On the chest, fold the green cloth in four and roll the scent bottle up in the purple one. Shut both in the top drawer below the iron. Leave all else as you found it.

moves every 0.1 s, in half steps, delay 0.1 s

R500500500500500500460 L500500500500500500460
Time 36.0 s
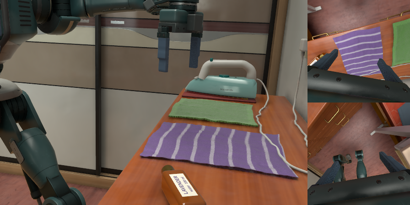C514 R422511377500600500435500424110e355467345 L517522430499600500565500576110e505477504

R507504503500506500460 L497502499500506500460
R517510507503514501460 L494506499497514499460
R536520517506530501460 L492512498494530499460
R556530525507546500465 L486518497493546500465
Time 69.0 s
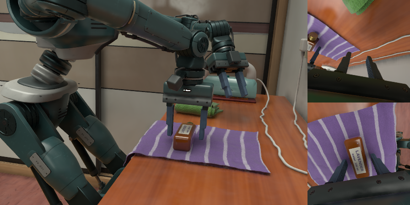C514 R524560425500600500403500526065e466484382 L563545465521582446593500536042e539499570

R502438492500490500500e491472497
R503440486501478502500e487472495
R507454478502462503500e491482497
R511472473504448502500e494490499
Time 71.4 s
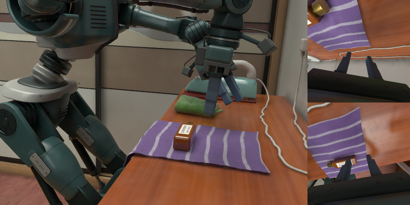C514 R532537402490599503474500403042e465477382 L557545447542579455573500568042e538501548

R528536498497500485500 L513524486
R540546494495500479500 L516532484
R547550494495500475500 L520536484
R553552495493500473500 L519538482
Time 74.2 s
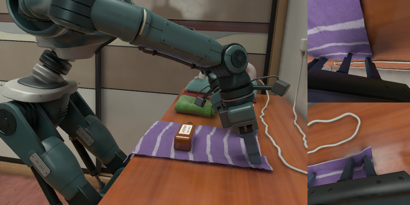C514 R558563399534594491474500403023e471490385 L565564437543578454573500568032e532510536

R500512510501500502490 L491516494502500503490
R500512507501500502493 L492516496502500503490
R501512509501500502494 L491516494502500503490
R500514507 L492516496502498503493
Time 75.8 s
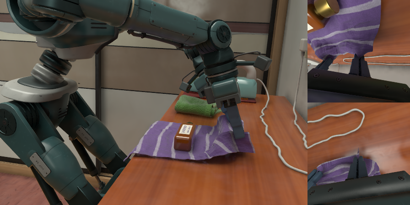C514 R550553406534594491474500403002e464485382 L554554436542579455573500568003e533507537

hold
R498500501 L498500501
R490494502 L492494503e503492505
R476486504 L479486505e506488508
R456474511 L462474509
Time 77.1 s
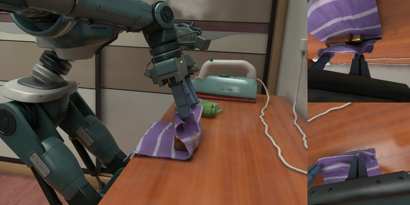C514 R520545414534594491474500403002e443483375 L528547443542579455573500568003e534506538

R447540515 L448540512
R456542511 L458544510
R467542508501500502538 L467544508500500500537
R476538504 L478538508
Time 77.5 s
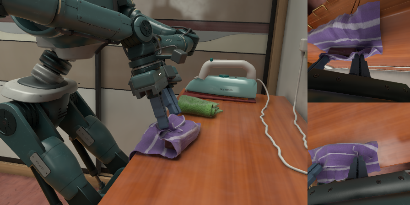C514 R510553417534594491474500403002e436485374 L518555446542579455573500569003e532511537

R484532501 L488528508
R490522492 L497518509
R495516486 L501510509
R496502488 L502502510
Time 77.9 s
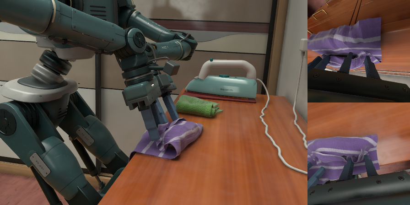C514 R507559416533594491474500403035e434487374 L515560448542579455573500568038e530515538

R496498491 L501498512
R498496490 L501496512
R496490488 L501490512
R492476488 L499476516e511484512
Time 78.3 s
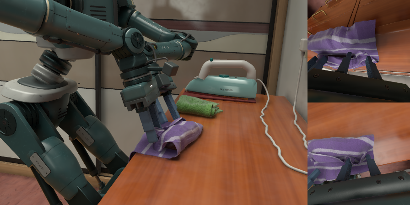C514 R506558414533594491474500403040e431487374 L516560450542579455573500568040e531515540

R489460488 L496460519e514472510
R491450487500506500500 L496446529504504502500e518468519
R494450492502512503540 L501442543508508504500e520464532
R506462498504522509500 L508450565513514508500
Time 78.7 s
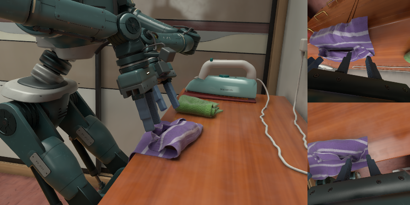C514 R504550412532594491472501404041e426486374 L515551455540580455574500567040e534510543

R515478504506530513500 L516458583517520510500
R522490507509536516500 L521464597522524514500
R523494508509540516500 L522468602523524516500
R524494510509540516500 L523470603525524515500
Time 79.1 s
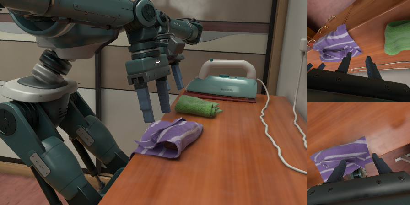C514 R507545413521597490451502413077e433483374 L519542473527588461583498555040e539502559

R525494512509540516500 L522468606525526515500
R524496513510542515500 L520470606522528514500
R521498512512546511500e541488510 L516472603520530511495
R519502516514550510500e532492507 L510476602516532506500
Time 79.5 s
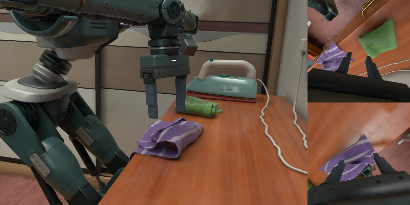C514 R512544415508599493427501432080e446482375 L524535495512595472593500538039e538495580

R516504520517554507500 L505478601512534504500
R516506523518558505500 L501480599508536502500
R516504523518558505500 L498480599507538500500
R516506523518560505500 L498480599507538500500
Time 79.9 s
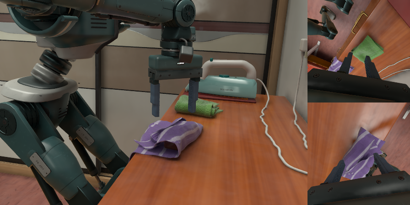C514 R516545419502600503406503467080e451482377 L525530516504597477599499513035e529490601

R516506523518560505500 L498480599508536502500
R516504523517556503500 L498480596508536502500
R515504521517552503500 L499482586507534500500
R513502515514540503500e501500502 L498488564504526499500
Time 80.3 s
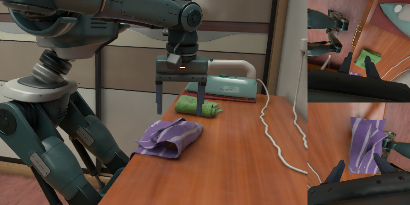C514 R519546424503599515400502509080e453483377 L525526537498598481599500486035e515487619

R508502509508526502500e500498500 L498492543503516501500
R505502504503512501500e500498500 L500496522503508501500
R501502502
hold
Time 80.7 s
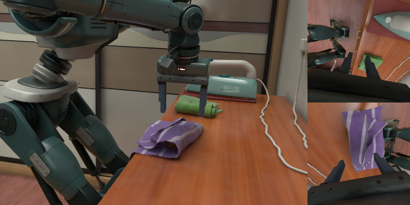C514 R521546426505598520403500526080e454484377 L525524545496598483597500476035e507486626

R500498500500500500500
R500500500
R499506498500506500500
R499512496500512500500
R501522494500520500500
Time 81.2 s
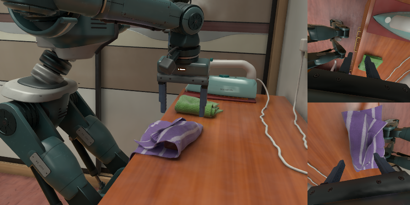C514 R521547426506598520404500527080e453484377 L525524545496598483597500476035e507486625

R503532493500524500500
R502542496500522500500
R502544499500516500500
R500530500500510500500e497522499
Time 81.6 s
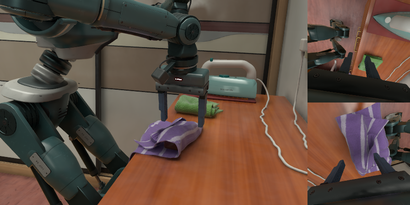C514 R521553425508598519409500542080e453486377 L525524545496598483597500476035e507486625

Re492532498 Le496494501
Re491544501
Re492544503
Re493544505
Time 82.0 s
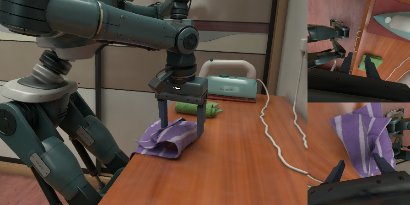C514 R521556425509598518411500546080e452492377 L525524545496598483597500476035e507485625

R501500502e493542505
Re496544508
Re494544509
Re492546510
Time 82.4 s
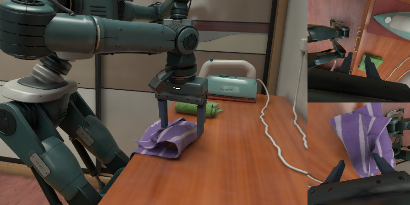C514 R521557425509598518411500546080e450502378 L525524545496598483597500476035e507485625

Re494546512
Re496548515
Re498550518
R502500499e498552521
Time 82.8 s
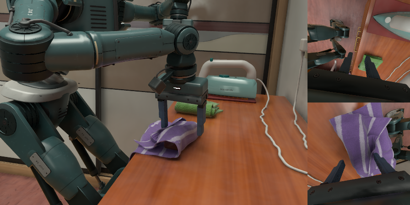C514 R521557425509598519411500546080e449511381 L525524545496598483597500476035e507485625

Re498554526
Re501554529
R501500502e504556534
R501502502499500498460e503548532
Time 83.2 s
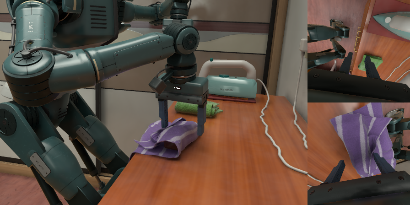C514 R521557425509598519411499546080e449523386 L525524545496598483597500476035e507485625

R501512504499500498460
R501518504500500500460
R501512504500500500460
R501504504500500500460
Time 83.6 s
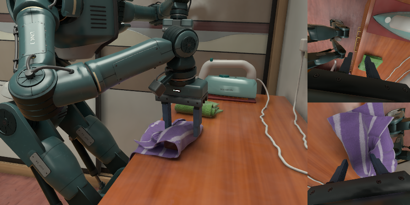C514 R521559425509598519411500546057e449529391 L525524545496598483597500476035e507485625

R501500502500500500490
R502500499500500500490
R502500499500500500490
R502500499499500498490
